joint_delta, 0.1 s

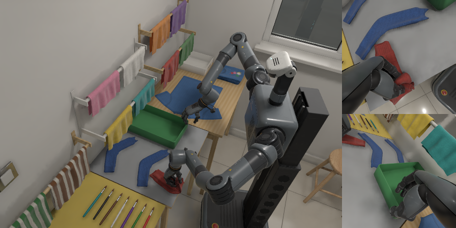R joints 99 92 -124 136 -143 38 -102, 408 -212 126, -1 -1 -100, 97 22 -1, 35, tips 17 21 124, 26 72 125, 6 72 125, -15 73 121. L joints 62 63 -92 116 64 -60 60, 440 160 30, -54 12 -83, -81 19 55, 5, tips 17 -37 124, 25 -59 125, 6 -59 125, -13 -57 121. Torso joints 668. Base. Camera 465 1039 1346, 4 -73 -68, -99 -12 7

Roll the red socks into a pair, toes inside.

R500500501501499501501501t500500500i500501500m500500500r500501500 L472534496545388539558505t500504500i500500500m500499499r500498500
